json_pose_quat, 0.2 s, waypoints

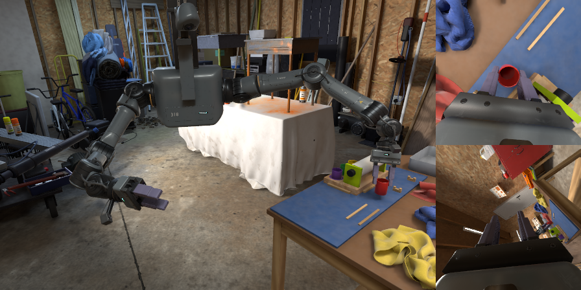R 716 -75 223, 48 88 0, -37 20 -91, 40. L 467 730 81, 31 -16 -94, -46 -89 0, 41. Base. Camera 1371 50 613, -94 5 -35, 7 100 -4
{"right": {"position": [0.716, -0.075, 0.223], "rotation": [0.707, -0.631, 0.319, -0.022], "gripper": 0.040}, "left": {"position": [0.467, 0.730, 0.081], "rotation": [0.040, 0.957, -0.232, 0.170], "gripper": 0.041}, "base": [0.000, 0.000, 0.000]}

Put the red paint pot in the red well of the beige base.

{"right": {"position": [0.716, -0.074, 0.223]}, "left": {"position": [0.466, 0.731, 0.131], "rotation": [0.041, 0.957, -0.233, 0.168], "gripper": 0.031}, "base": [0.000, 0.000, -0.001]}
